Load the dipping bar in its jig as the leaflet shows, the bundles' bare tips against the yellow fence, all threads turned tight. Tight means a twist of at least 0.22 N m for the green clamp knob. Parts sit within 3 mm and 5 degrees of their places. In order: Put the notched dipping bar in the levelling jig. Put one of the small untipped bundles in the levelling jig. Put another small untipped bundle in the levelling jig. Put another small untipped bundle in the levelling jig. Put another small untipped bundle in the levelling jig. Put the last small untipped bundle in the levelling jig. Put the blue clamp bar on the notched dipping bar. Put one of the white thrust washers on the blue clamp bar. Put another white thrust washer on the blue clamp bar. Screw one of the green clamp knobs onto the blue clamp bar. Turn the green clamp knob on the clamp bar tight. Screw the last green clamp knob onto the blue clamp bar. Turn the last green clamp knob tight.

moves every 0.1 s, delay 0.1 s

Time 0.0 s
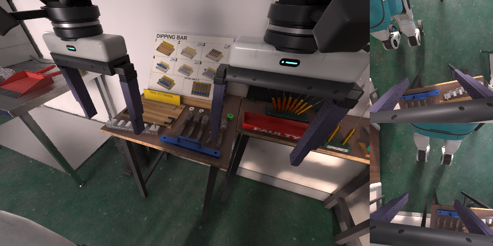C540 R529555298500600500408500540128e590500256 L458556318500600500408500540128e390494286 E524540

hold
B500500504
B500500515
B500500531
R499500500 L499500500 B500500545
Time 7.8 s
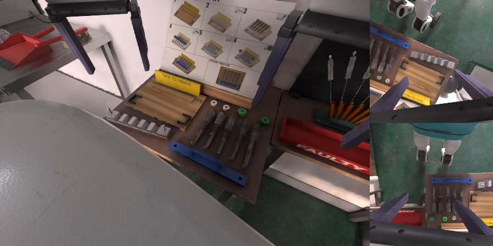C552 R545551291500600500421500561128e593496235 L455558338502600505401503489128e388502300 E538552

L484517500498479498500e488521495
L487518499497480498500e490522497
L490519498497481498500e491523498
L493519498497482499500e493524501
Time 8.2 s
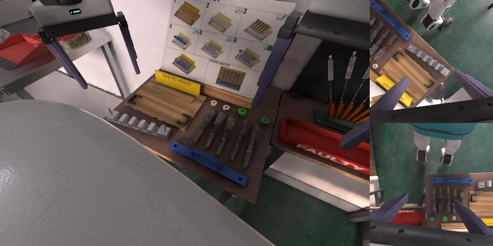C552 R545551291500600500421500561128e594496235 L448565338505600503410506457128e382511297 E538552

L497519497497483499500e495525504
L500520497496484499500e497524506
L503519497497485499500e499521506
L505518497497486500500e502520509
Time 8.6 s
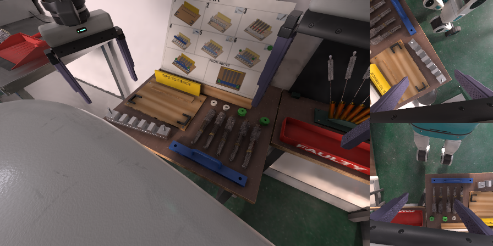C552 R545551291500600500421500561128e593496235 L447574337507600499425505435128e379521298 E538552

L506516497497487501500e502520510
L506514497498488501500e503516509
L507513497499489501500e504514509
L508512498499491501500e504511509
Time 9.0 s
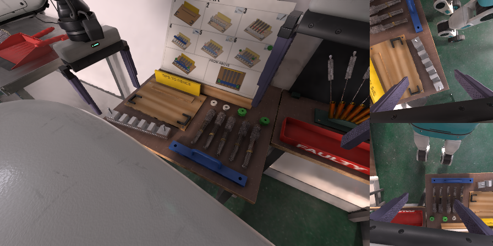C552 R545551291500600500421500561128e593496235 L449581336507600497440502420128e380529301 E538552

L508510499499491502500e504510511
L507508499500492502500e505507510
L506507499501493502500e505505509
L505507499501493502500e504504508
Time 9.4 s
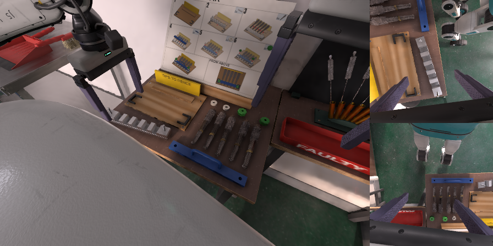C552 R545551291500600500421500561128e593496235 L453586335505600497451500413128e382533306 E538552

L505505500501494502500e504504508
Re501501500 L504504500501495502500e505504507
L503503500501495502500
L503502501501496501500
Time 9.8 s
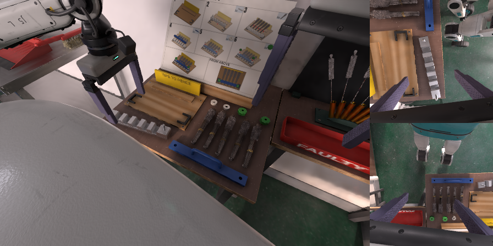C552 R545550291500600500421500561128e593496235 L455588335502600499460499408128e385535309 E538552

L502503500501497501500
hold
L501500500500499501500
hold
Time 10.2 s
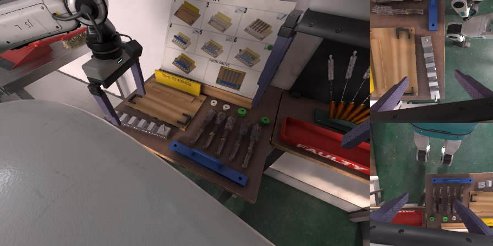C552 R545551291500600500421500561128e593496235 L455589335500600500464500407128e385535310 E538552

hold
hold
L500509500500500499473
L500518500500500499460
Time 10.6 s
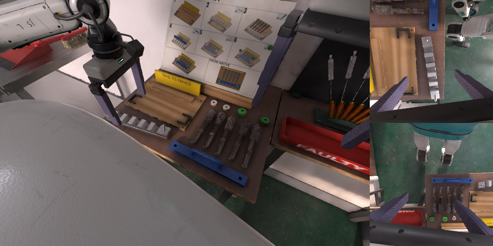C552 R545551291500600500421500561128e593496235 L456589335500600500465500406128e386535311 E538552

L500522500500500500460
L500523500500500500460
L500524501501500500460
L499525500501500500470
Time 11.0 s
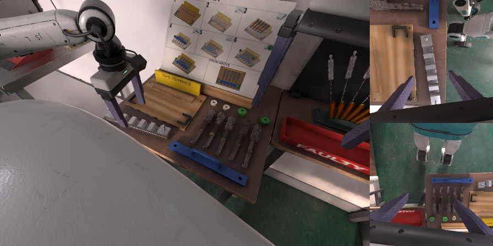C552 R545551291500600500421500561128e593496235 L456598335500600500465500406088e385535310 E538552

L500525500
L500523500
L500519500
L500514500
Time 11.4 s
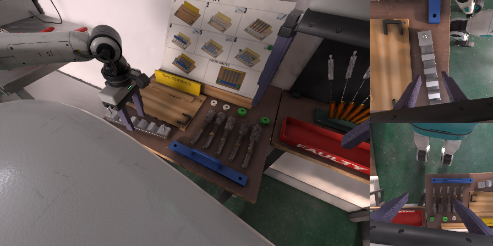C552 R545551291500600500421500561128e593496235 L456609335500600500465500406058e385535310 E538552

L500508500
L500503500
hold
L500500500
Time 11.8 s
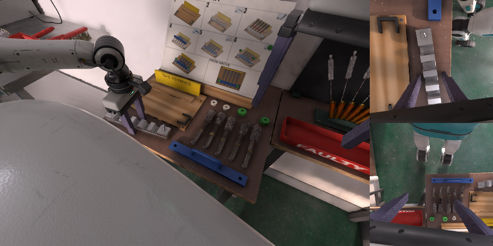C552 R545551291500600500421500561128e593496235 L456613335500600501465501406058e385535310 E538552

L500500500500500500460
L500500500500500500460
L500500500500500500460
hold
L500500500500500500460
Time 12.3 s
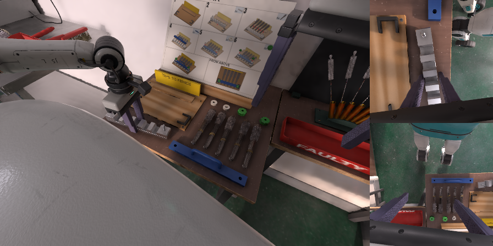C552 R545551291500600500421500561128e593496235 L456613335500600501465501406033e385535310 E538552

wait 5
L501490501
L502480502
L506475506501501499500
L508475510501502499500
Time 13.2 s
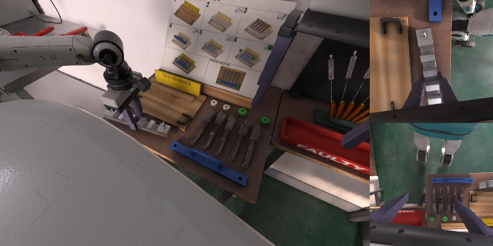C552 R545551291500600500421500561128e593496235 L456609335500600500465500406034e385535310 E538552

L512480515502503499500
L516486519503503498500
L520493524504504498500
L523498527504505497500
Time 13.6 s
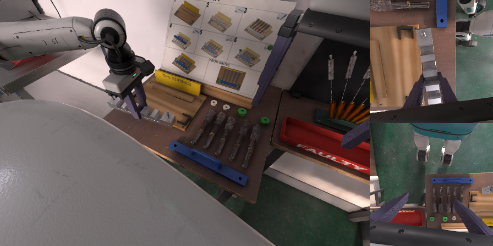C552 R545551291500600500421500561128e593496235 L461601342502600503461504408034e389535314 E538552

L522503526504505497500
L518508522504504498500
L513512515503503498500
L508512508
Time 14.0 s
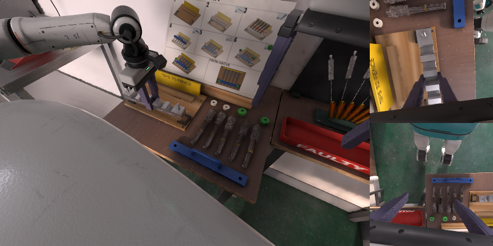C552 R545551291500600500421500561128e593496235 L470603353506599508455510411034e396535321 E538552

L503507503501501499500
hold
hold
L500499500500500500500
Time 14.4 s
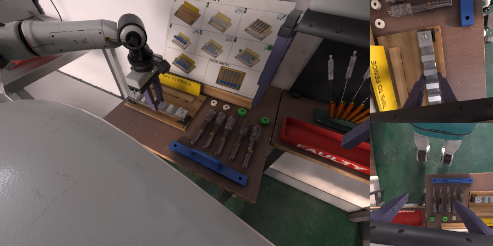C552 R545551291500600500421500561128e593496235 L472606355508599510454512412033e397536322 E538552

hold
L500499500
hold
L500501500500500500516
hold
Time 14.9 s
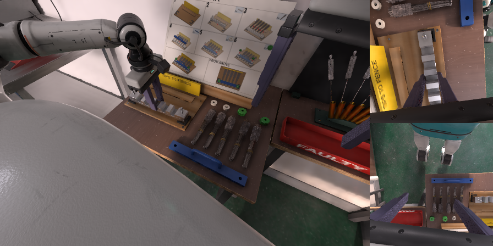C552 R545551291500600500421500561128e593496235 L472606355508599510454513412033e396536322 E538552

hold
hold
hold
hold
L499502501506500499493
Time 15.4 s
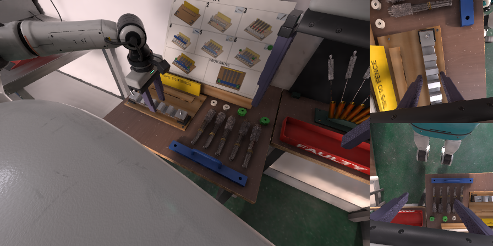C552 R545551291500600500421500561128e593496235 L472606355508599510454513412049e396536322 E538552

L499505502512499497500
L499507500509499497500
L499507499
L499506499
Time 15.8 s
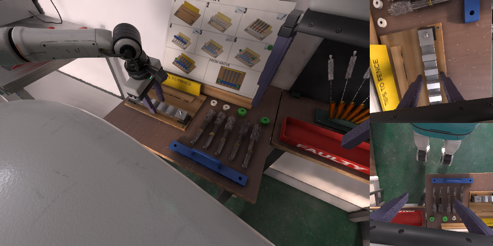C552 R545551291500600500421500561128e594496235 L472608356511597522455524414046e393536319 E538552

hold
hold
L500500500500500500460
L500500500500500500460
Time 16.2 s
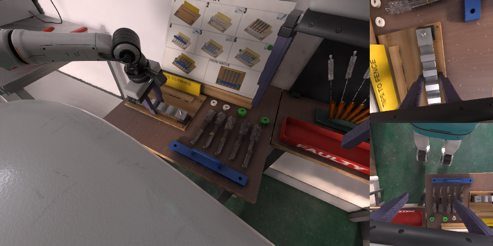C552 R545551291500600500421500561128e593496235 L472609355511597521455524414042e393536319 E538552

L500500500500500500490
L500500500500500500490
L500500500500500500490
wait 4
L500496500498500501500
L500492499496501502500
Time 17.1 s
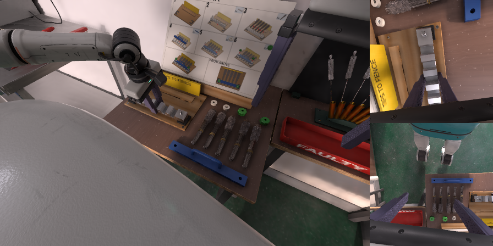C552 R545551291500600500421500561128e593496235 L472609355511597521455524414034e393536319 E538552

L501490500494500502500
L501492500492501503500
L501495500494501502500
L501499501
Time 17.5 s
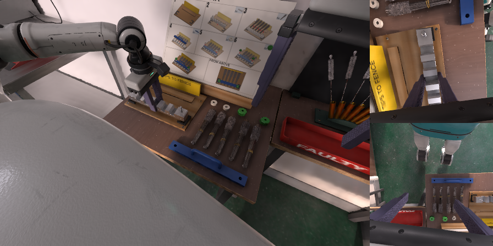C552 R545551291500600500421500561128e593496235 L472607355507599510453512413034e396536322 E538552

L500501500
L500502500
L499501500
L498500501
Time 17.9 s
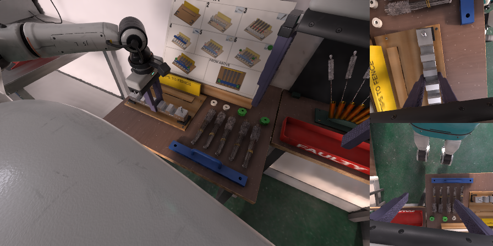C552 R545551291500600500421500561128e593496235 L472608355507599510453512413034e397536322 E538552

L498500500501500501500
L499501500501500502500
L499501499
L498500498499499501500
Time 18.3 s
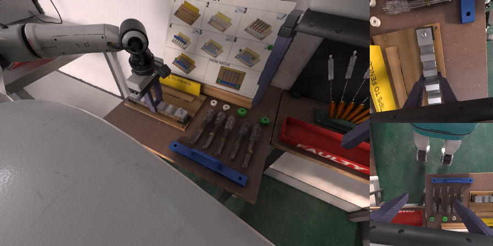C552 R545551291500600500421500561128e593496235 L472608355506599511453512413034e397536322 E538552

L499501498494499504500
L500502499490500506500
L500503500492500505500
L500502500
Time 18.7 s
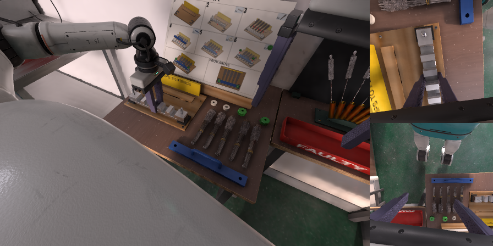C552 R545551291500600500421500561128e593496235 L471610355500600501453501412034e401537326 E538552

L500500500
hold
hold
L500501500500500500516
hold
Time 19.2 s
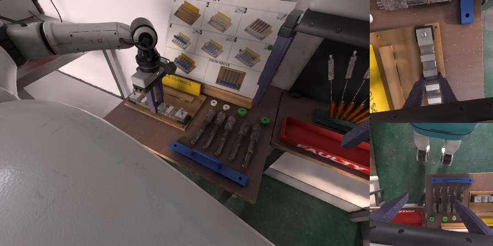C552 R545551291500600500421500561128e593496235 L472610355500600500453500412034e402537327 E538552

hold
hold
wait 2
R504500496 L501494500
R511502489 L501483499
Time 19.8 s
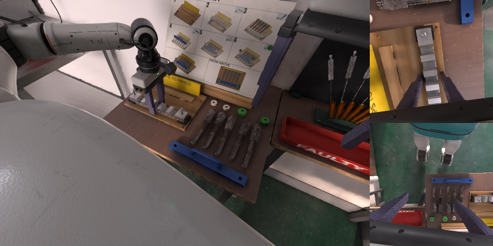C552 R545551291500600500421500561128e593496235 L472610355500600500453500412050e402537327 E538552

R520503480 L504473497500505500500
R529504471 L509469495500513500500
R534505466 L516472491500521500496
R536506464e526509459 L522478487500526501500
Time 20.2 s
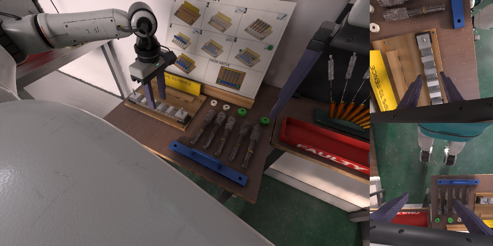C552 R553552283500600500421500561128e601499227 L474600354500600500445500416050e403535327 E538552

R536506464e523510457 L525486484500529501493
R535505464e520513457 L527494483500530500500e520495511
R535506465e517515456 L529498482500529499496e521496511
R536506465e513515456 L529499482500529500500e524498511
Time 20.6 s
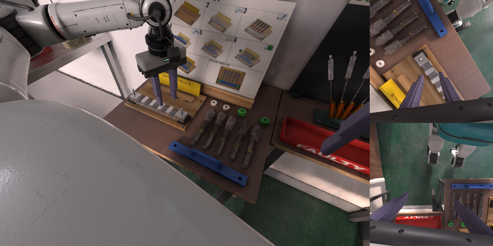C552 R569555267500600501421499561128e612504208 L484594347499600501415500447043e411534332 E538552

R536505464 L529500482500529500497e526498511
R535505464 L529500483499529500500
R535506465 L528501483499530500497
R536506465 L528502482500530500500
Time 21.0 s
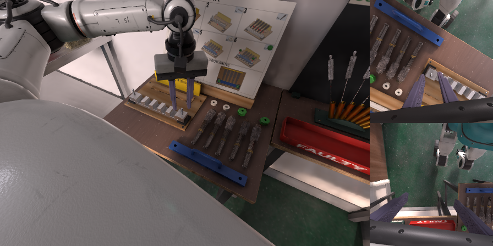C552 R584557252500600501421499561128e617512187 L497594340500600501401500489036e422533337 E538552

R535505465 L528506482500529499497
R534505465 L527511484500529499500
R530505470 L521515488500525500500
R523503478 L512518492500518500500
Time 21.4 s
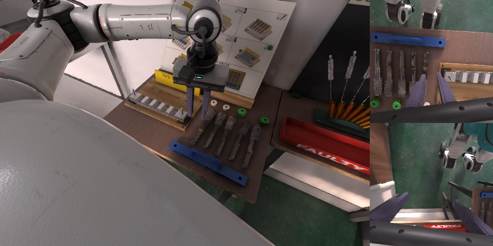C552 R600560236499600500421499561128e616521168 L509596332500600501406500533030e435534340 E538552

R513502487 L505516496500510499500
R505501495
R501500499 L501501500
L501499500500500500500
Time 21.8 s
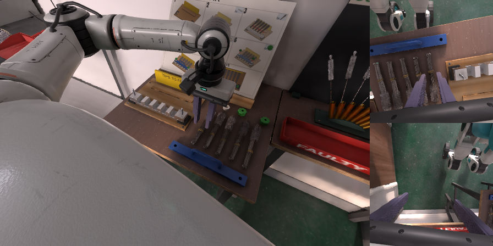C552 R607561230500600500421500561128e615524162 L513602330500600501413500550030e438537341 E538552

L500500500
L500504500
L500511500500499500500
L500516499499498500500
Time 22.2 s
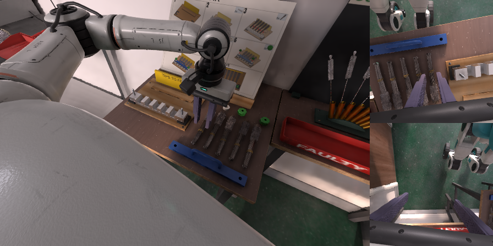C552 R607561230500600500421500561128e615524162 L513603330500600501413500550030e438537341 E538552

L500520499
L499519500500499501500
L500515500
L500509500
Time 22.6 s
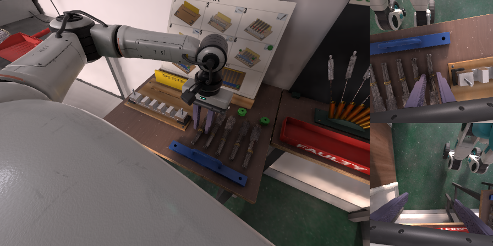C552 R607561230500600500421500561128e615524162 L513610330500600500412500548030e439540341 E538552

L500504500
hold
hold
L500500500500500500470
hold
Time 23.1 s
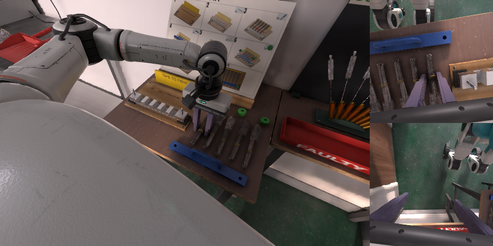C552 R607561230500600500421500561128e615524162 L513613330499600500412499548030e439541341 E538552

hold
hold
hold
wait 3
L500488500e497492501
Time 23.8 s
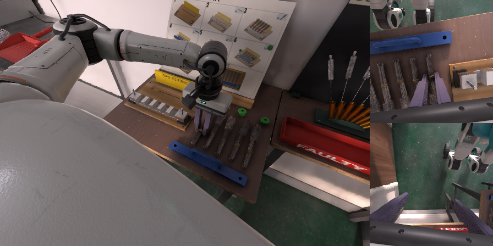C552 R607561230500600500421500561128e615524162 L513613330499600500412499548018e439541341 E538552

Re499497498 L499475500e498486501
L496463502
L492459506499500500500
L481466513
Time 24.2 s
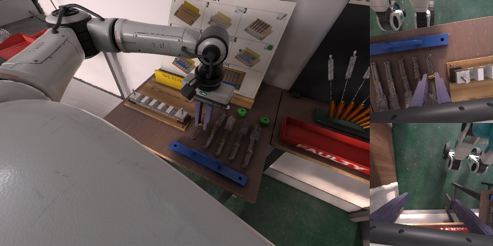C552 R607561230500600500421500561128e615524162 L512603330500600500412500548018e438537341 E538552

L470477520499500501500
L461489524499500501500
L457496527499500501500
L455500529499500501500
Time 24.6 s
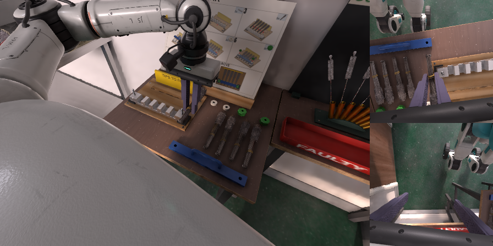C552 R607561230500600500421500561128e614524161 L500593338500600498412500548018e426533338 E538552

L455500529499499501500
L455500529
L455500529500500501500
L455501529499500501500
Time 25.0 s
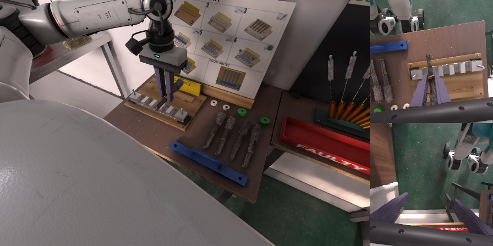C552 R607561230500600500421500561128e615524161 L480592350499600496412501547018e409534331 E538552

L456500529
L462500530500500501500
L471501529500500502500
L487508524
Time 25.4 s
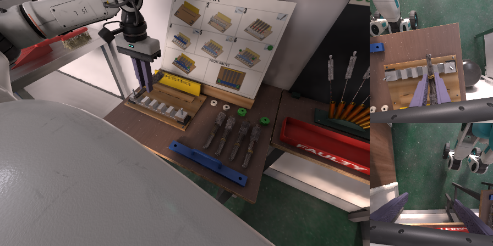C552 R607561230500600500421500561128e615524161 L462593363499600495412501547018e400535325 E538552

L500515518
Re500500501 L504521510e505500504
L503521503
L501513500
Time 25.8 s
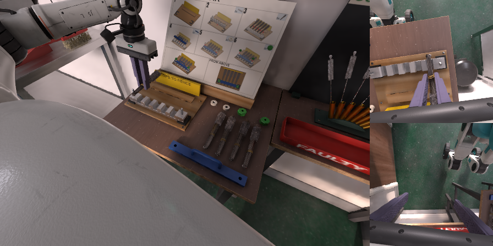C552 R607561230500600500421500561128e614524161 L458599371497600494412500547018e403535327 E538552

hold
hold
hold
L500507501
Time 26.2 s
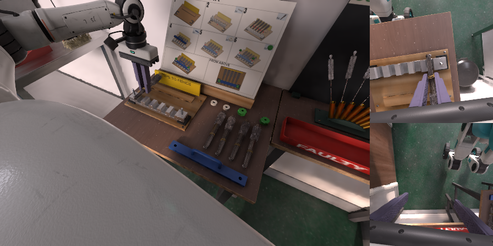C552 R607561230500600500421500561128e614524162 L459602371497600495412500547018e403535327 E538552

L501513501
L501515501
L500513501
L500509502
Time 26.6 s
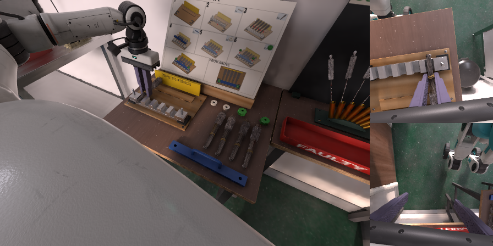C552 R607561230500600500421500561128e614524161 L459607371497600494412500547018e403536327 E538552

L502504503501499499500
hold
L501500501500500500510
L500500500500500500508
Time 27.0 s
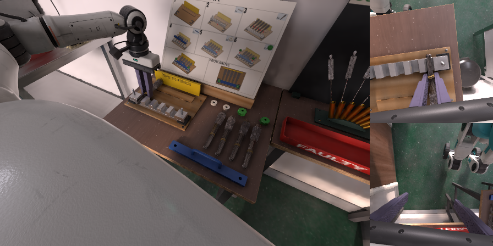C552 R607561230500600500421500561128e615524162 L459609372498600495412500547018e403537328 E538552

L500500500
hold
hold
hold
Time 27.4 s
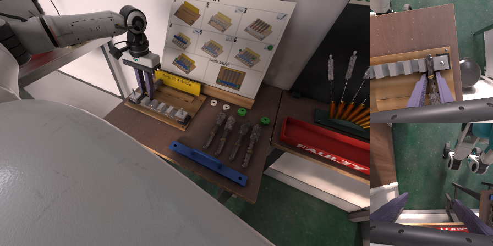C552 R607561230500600500421500561128e615524162 L459609372498600495412500547026e403537328 E538552

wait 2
L500489500
L502476500
L507465497
L513462493
L522469485
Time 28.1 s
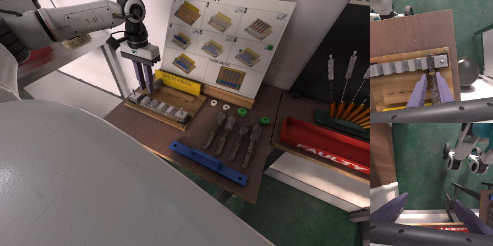C552 R607561230500600500421500561128e615524162 L461600372498600495412500547026e404535328 E538552

L531480477500500500500
L537490472501500500500
L541496470e519494510
L541500468e521495511
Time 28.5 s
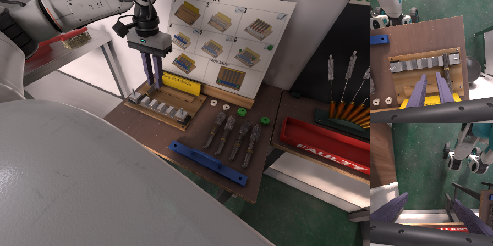C552 R607561230500600500421500561128e615524162 L473590363498600497411500547026e409534331 E538552

L541500468500500499503
L541501468
L542500468500501499500
L542500468501501499500
